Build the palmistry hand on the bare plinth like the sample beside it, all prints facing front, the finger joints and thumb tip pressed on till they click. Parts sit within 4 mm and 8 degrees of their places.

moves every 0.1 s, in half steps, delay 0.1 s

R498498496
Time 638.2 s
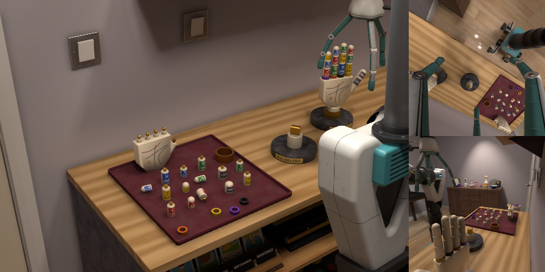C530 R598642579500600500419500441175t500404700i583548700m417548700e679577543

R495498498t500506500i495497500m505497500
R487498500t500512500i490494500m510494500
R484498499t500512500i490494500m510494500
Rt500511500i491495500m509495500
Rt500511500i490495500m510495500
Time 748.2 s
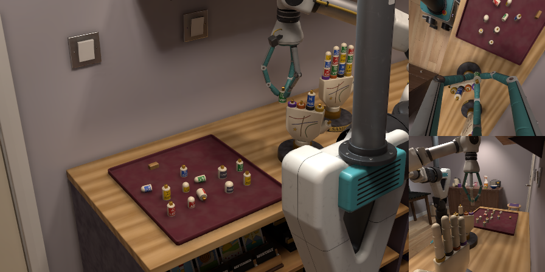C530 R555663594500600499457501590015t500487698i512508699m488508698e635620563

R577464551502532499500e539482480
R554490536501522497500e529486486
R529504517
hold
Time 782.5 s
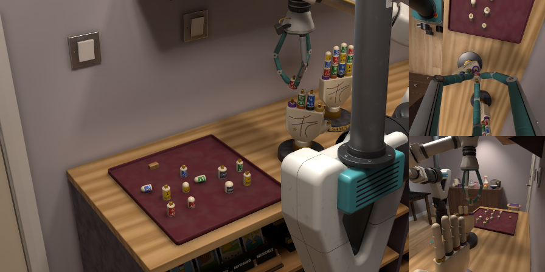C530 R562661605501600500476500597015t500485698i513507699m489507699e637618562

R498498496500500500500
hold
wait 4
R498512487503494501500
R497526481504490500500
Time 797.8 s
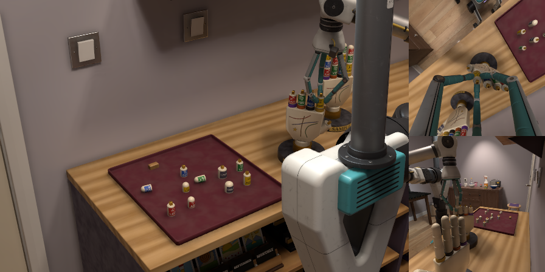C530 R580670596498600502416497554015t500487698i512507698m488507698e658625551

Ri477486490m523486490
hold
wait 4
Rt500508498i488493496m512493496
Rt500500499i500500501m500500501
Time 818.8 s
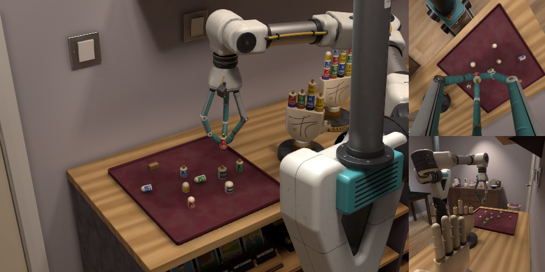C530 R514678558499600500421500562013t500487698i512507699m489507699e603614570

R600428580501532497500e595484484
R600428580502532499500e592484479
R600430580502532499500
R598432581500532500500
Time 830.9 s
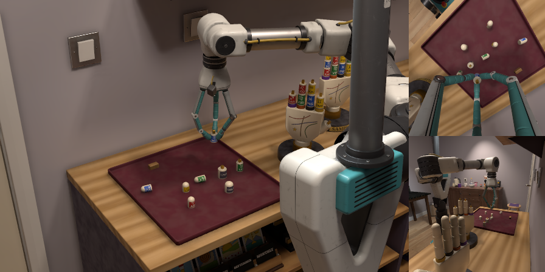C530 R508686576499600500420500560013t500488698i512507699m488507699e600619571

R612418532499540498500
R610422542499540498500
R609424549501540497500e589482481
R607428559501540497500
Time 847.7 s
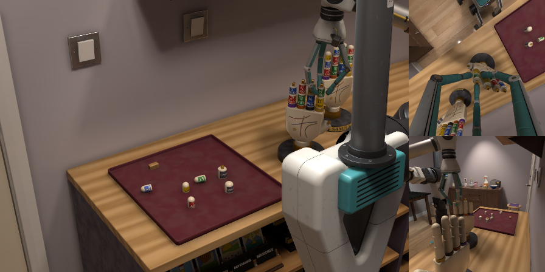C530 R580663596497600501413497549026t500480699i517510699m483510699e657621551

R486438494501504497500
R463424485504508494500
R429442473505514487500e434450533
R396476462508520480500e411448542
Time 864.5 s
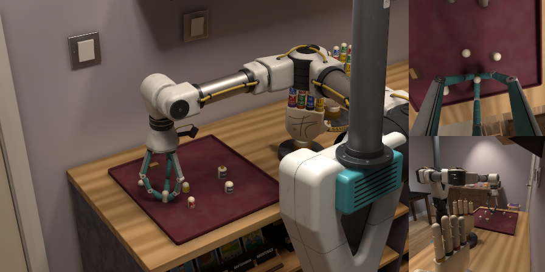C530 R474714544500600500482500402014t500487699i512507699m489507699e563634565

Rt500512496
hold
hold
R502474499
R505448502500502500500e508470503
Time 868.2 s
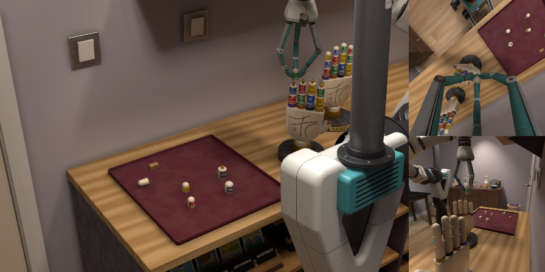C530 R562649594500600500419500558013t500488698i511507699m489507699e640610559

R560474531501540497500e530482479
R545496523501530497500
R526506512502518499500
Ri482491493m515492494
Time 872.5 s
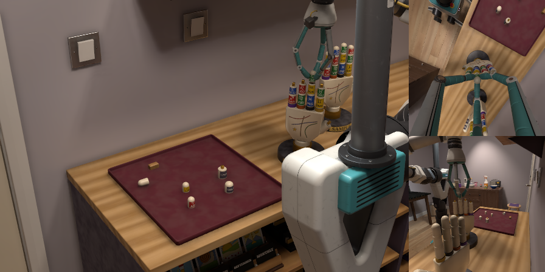C530 R573654598498600501448498586012t500489698i511507698m489507699e650612554

R501530497e511508495
R501520497500498500500
R501514497t500517494i478486490m522487490
R499508498
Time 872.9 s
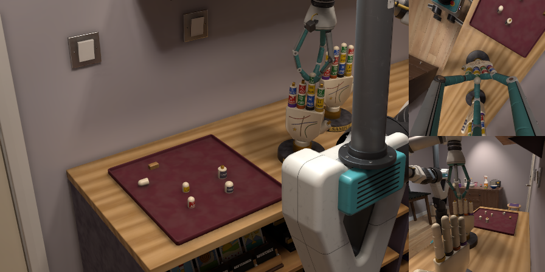C530 R573655598497600502447497585012t500489698i511508698m489507698e650612554

R499504498
R499498498
hold
hold
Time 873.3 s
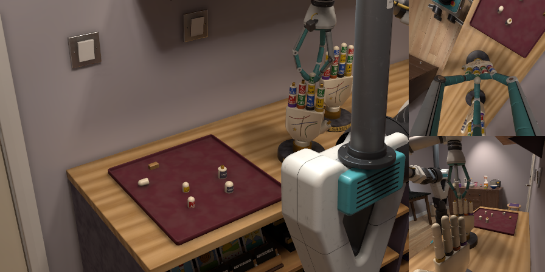C530 R573655598498600501446498584012t500489698i511508698m489507698e650612554

hold
hold
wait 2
Rt500509497i488493496m511493496
Rt500499500i500500501m500500501
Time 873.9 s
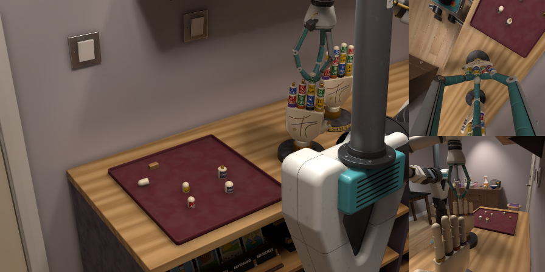C530 R574655598497600501447498584014t500488698i511508699m488508699e650612554

Ri501500500m499500500
Rt500499500i501501500m499501500
Rt500499500i501501499m499501499
Rt500498500i502501500m498501500
Rt500498500
hold
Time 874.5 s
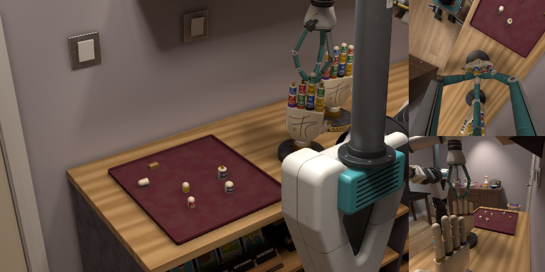C530 R573655598498600501446498584019t500485698i514509699m486509698e650612554

R498484496t500498500i502500500
R497460495t500497501m498501501
R477456489t500497501i502500501
R441478480500502500500t500497501
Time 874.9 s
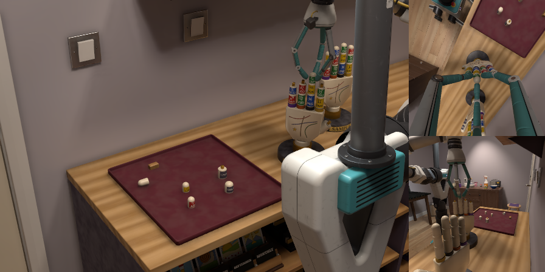C530 R573651598497600501447498584024t500482699i516509699m484510699e649611554

R407514470499502498500m499500500
R387548465i501500500e438484528
R379564459499502498500
R377570458
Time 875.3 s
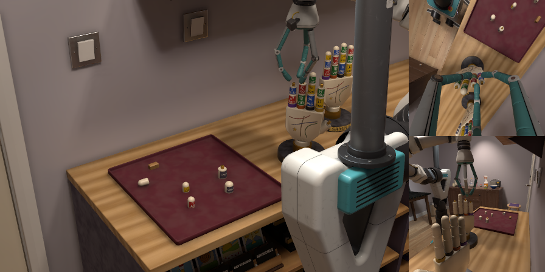C530 R559655594498600500447499585026t500480699i517510700m483510699e642608557

R374568457500504500500
R371566457
R370560457e402494528
R367554457501502502500
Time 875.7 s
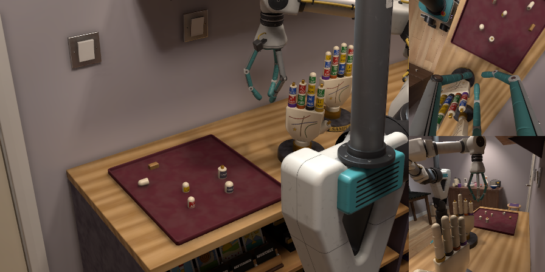C530 R539666588499600500449500586026t500480699i517510700m483510699e629606563

R366550455501502502500
R364548456
R364548456500504500500e381504512
R364548456e374504507
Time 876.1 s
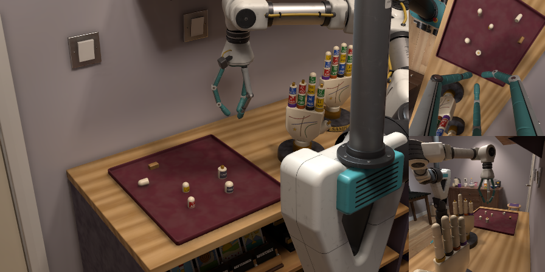C530 R518675582499600500450499586026t500480699i517510700m483510699e611605567

R364546456
R364546456501502502500
R364548456501502502500
R364548456501502502500e370524482
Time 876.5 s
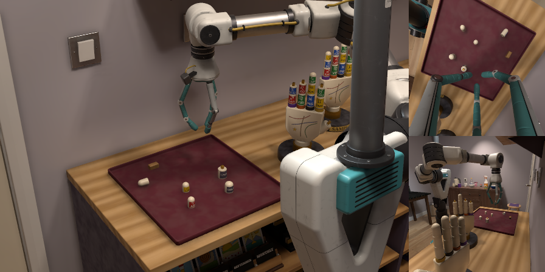C530 R496682576500600500451500587026t500480699i517510700m483510699e590606567

R364548456500502500500e368524472
R365546453500504500500
R366546455
R369546456
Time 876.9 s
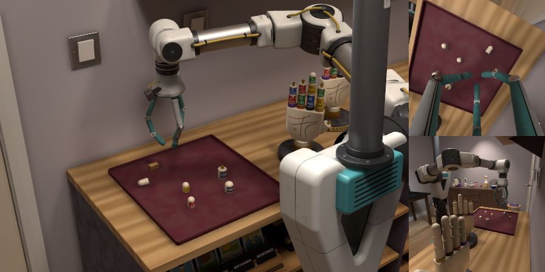C530 R474690570501600499452501588026t500480699i517510700m483510699e568610564

R387546462501502502500
R420548473
R454540483
R480526492
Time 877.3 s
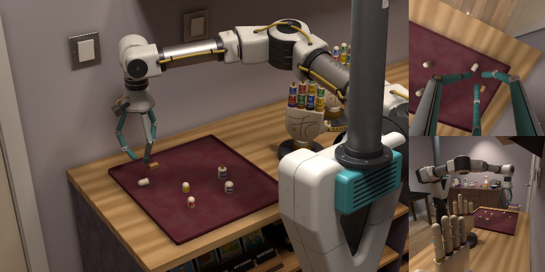C530 R457698565501600499453501589026t500480699i517510700m483510699e549616556

hold
hold
hold
hold
hold
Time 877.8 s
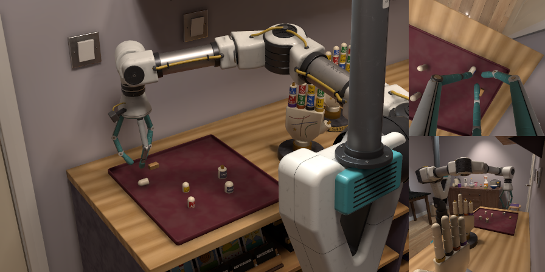C530 R455701564500600500453500588026t500480699i517510700m483510699e547619556

hold
hold
R499498498
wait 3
R501498497t500492500i494497501m505497501
hold
Rt500492500i493497500m506497500
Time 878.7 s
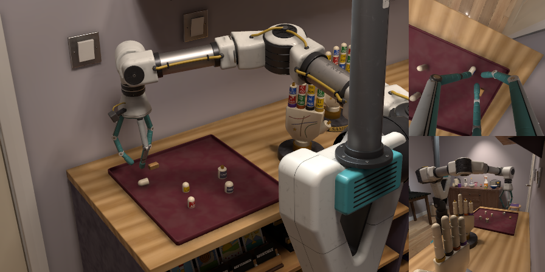C530 R455701564500600500453500589026t500476699i515508700m485508700e547619556

Rt500492500i494497499m506497499
Rt500492500
Rm503498500
hold
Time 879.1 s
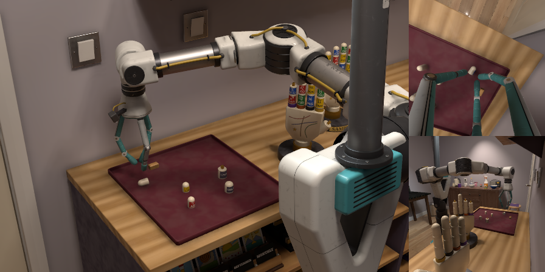C530 R455701564500600500453500589023t500465699i508505700m492505699e547619556

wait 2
R501518497500506500500e495508498
R501538497500510500500e497516499
R503558496e494528501
R501564497e494534501
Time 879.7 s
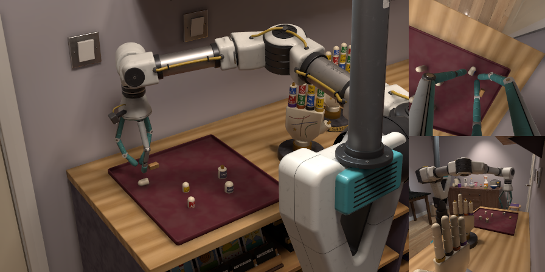C530 R455703564500600500456500590023t500464699i508505700m493504700e547619556

R501558497
R501546497
R499526498
R501512497
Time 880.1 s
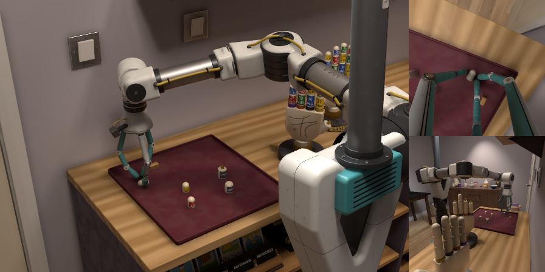C530 R455713564500600499457501590023t500464699i508505700m493504700e546624556

hold
hold
hold
Rt500506501i498498500m502499500
Rt500503502
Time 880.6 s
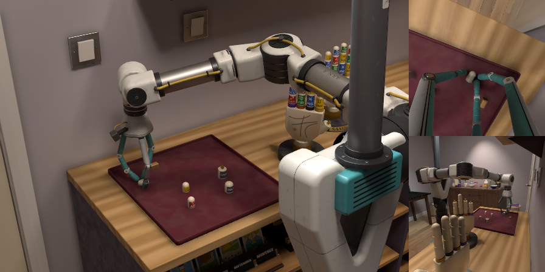C530 R455715564500600499457500590023t500464699i508505700m493504700e546625556

Rt500503502
Rt500504501i499500500
Rt500506501
Rt500506500
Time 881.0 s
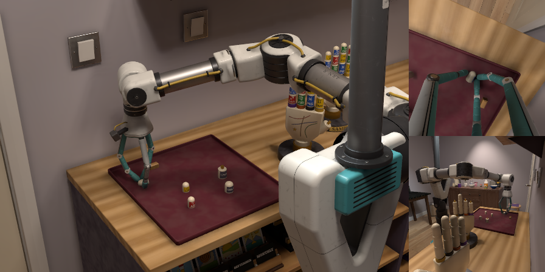C530 R456715564500600499457500590017t500469702i506503700m494504700e546625556

Rt500507500
Rt500507499
Rt500508499
Rt500507499i499498499m501498499
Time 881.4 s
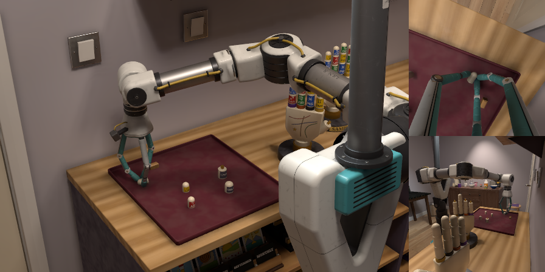C530 R456715564500600499457500590013t500476702i506504700m494504700e546625556

Rm501496499
Ri499495498m502494498
Ri499494498m502493498
Ri499493498m502492498
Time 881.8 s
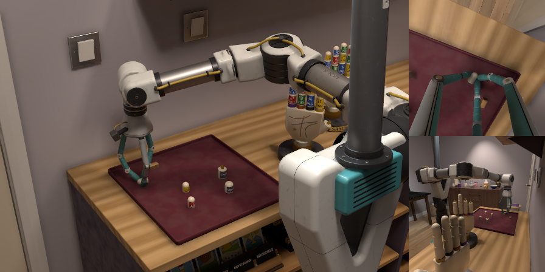C530 R456715564500600499457500590012t500478702i506504700m494505700e546625556

R501486497m502492498
R501464497
R503448496502492499500
R508446494502474499500
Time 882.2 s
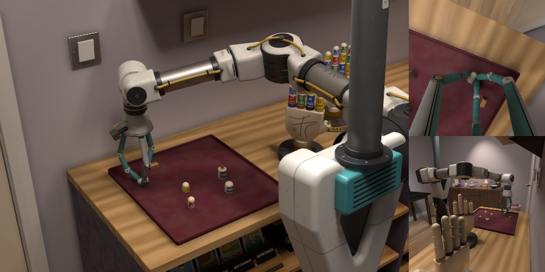C530 R456713564500600499457500590011t500476703i506502699m494502699e547624556

R511460490500454500500
R515478490500436500500e515494508
R516496488500426500500e513504509
R516504488500420500500e513506509
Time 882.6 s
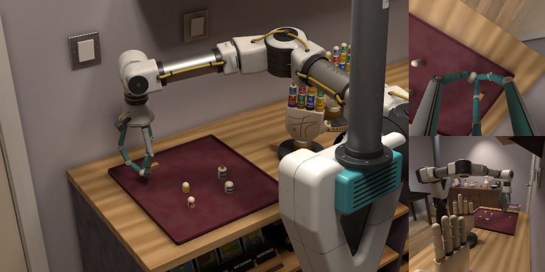C530 R457706564500600500440500580011t500476703i506502699m494502699e549621557

R516514488500424500500e513512509
R515524490500434500500
R511530490500452500500
R508530494500472500500
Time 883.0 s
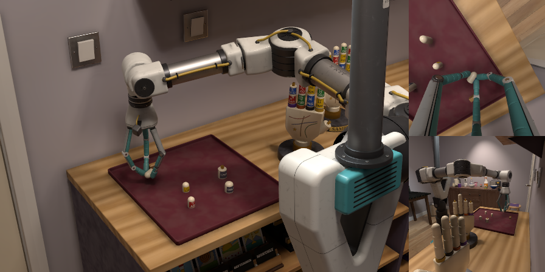C530 R460708562500600500413500549011t500476703i506502699m494502699e551622559

R503528496
R501526497
R501520497
hold
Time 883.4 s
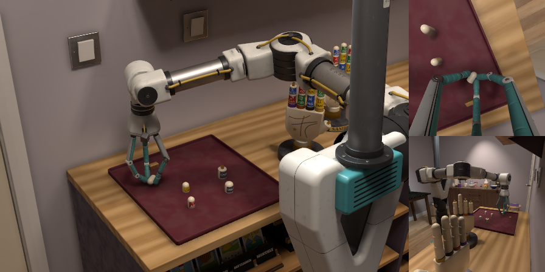C530 R461713562500600500407500538011t500476703i506502699m494502699e552625559

hold
R501500497
hold
hold
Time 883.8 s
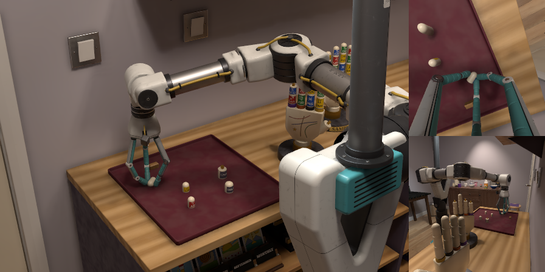C530 R460715562500600500407500538011t500476703i506502699m495502699e552626559

Rt500504499i500501500m500501500
Rt500501500i500500501m500500501
Rt500499500i501500500m499500500
Rt500498500i502500500m498499500
Rt500497500m497500500
